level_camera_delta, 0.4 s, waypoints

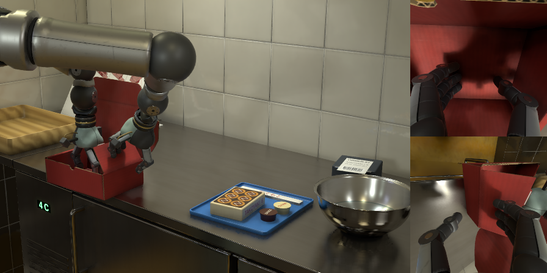R -206 527 1605, -33 81 49, -73 -55 42, 62, tips 0 -41 145, 23 35 146, 0 39 147, -23 43 147. L -341 612 1721, 1 100 0, -77 1 64, 59, tips 0 37 144, 23 -44 146, 0 -40 146, -23 -40 146. Base. Camera 632, 0 28 96, 100 0 0

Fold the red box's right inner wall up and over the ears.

R485510514491502501502t500500500i500508501m500501500r500497500 L495511502501500502506t500505500i500503500m500499500r500499500 B500500500
